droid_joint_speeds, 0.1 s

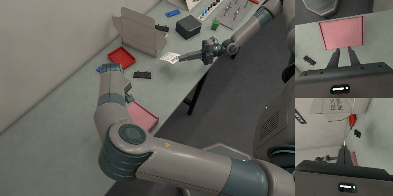R joints 71 81 -120 125 94 34 -109, 529 -306 942, 81 58 -14, -24 11 -96, 0. L joints 110 19 -124 87 112 -65 45, 662 108 971, 0 0 -100, 22 98 0, 34. Torso joints 723. Base. Camera 369 466 1825, 21 -47 -86, -91 -42 1

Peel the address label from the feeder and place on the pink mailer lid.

[-0.12, -0.54, 0.09, 0.22, 0.87, 0.28, -0.99, 1.00, 0.00, 0.00, 0.00, 0.00, 0.00, 0.00, 0.00, 0.73, 0.000, 0.000, 0.000, 0.00]
